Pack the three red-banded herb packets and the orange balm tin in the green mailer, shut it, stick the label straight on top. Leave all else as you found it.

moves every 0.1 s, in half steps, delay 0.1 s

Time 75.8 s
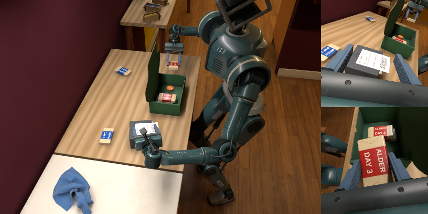C544 R516751595497558418400496501054e589735663 L479739468477522595597501523082e563740437

R486506388509502492500 L476484442515490503500
R479508394515508496500 L480486447513490503500
R472510405519514498500e385518485 L484488454510492502500
R465512415522520498500e392548449 L487488462507494502500
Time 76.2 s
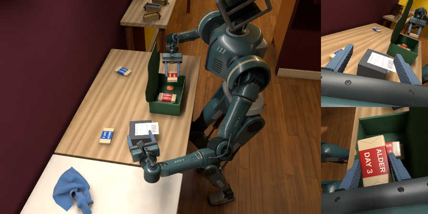C544 R514753572500564423400501502054e568735666 L474735456470511595595500530082e559737437

R465512428523520500500e405556430 L489492470504496502500
R472514446521518501500 L490494475503498500500
R481512467514514502500 L495496484503498500500
R492506483506506501500 L498498494
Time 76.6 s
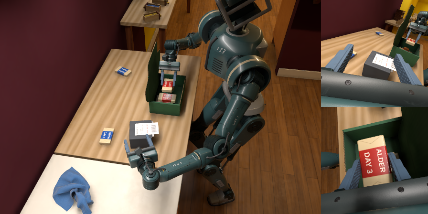C544 R507756558490576435401500515054e548745654 L472734449468507594595500532082e555733436

hold
R500500500500500500500 L500500500
hold
R501506502
R501520502
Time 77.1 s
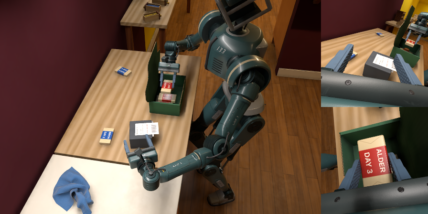C544 R507756557489577437401500517054e545746651 L472734449467507594594500533082e555732436

R501536502
R500550500
R500554500
R501546502
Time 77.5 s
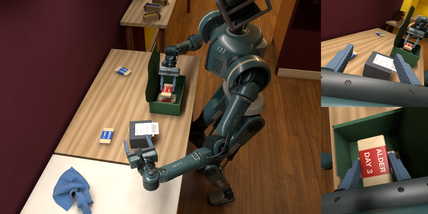C544 R507765557489577437401500517054e550747652 L472734449467507594594500533082e555732436

R501530502
R500514500
R500504500
hold
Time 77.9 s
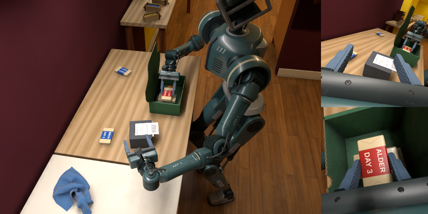C544 R507770557489576436401500517054e553748653 L472734449467507594594500533082e555732436

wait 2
R500500500500500500528
R500502500
hold
R499498498
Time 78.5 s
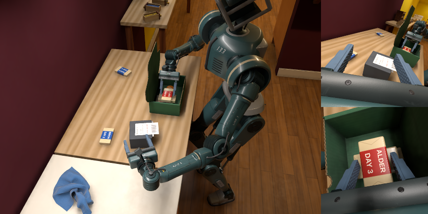C544 R507770557489576436401500517067e553748653 L472734449467507594594500533082e555732436

R495484494500506500500
R492468483500512500500
R484456464501520502500
R480448444501526502500
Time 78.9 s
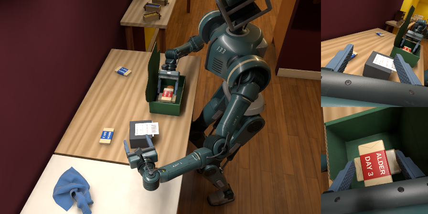C544 R506767556486577437402500521082e551749651 L472734449467507594594500533082e555732436

R490446431500522500500
R500444423500514500500
R501442428497502500500
R497440438494494499500e446502420
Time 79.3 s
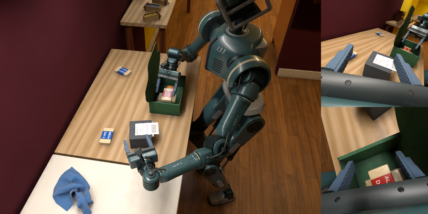C544 R504756542477577440406499535082e540756632 L472734449467507594594500533082e555732436

R492450458494492499500e458496444
R487464474496496501500
R490482490
R496494498498500501500
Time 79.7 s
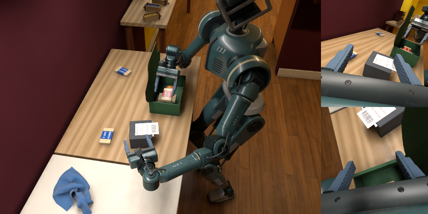C544 R502745532479575437405500532082e530755619 L472734449467507594594500533082e555732436

R500500500
hold
B499500499
B494497491
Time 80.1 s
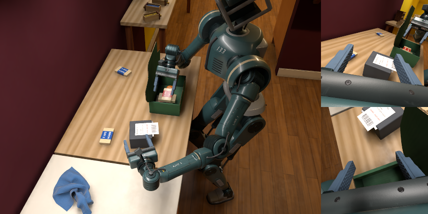C544 R502744531479574437405500532082e529755618 L472734449467507594594500533082e555732436

B484491476
B472485459
B462481446
L501498502 B455478436
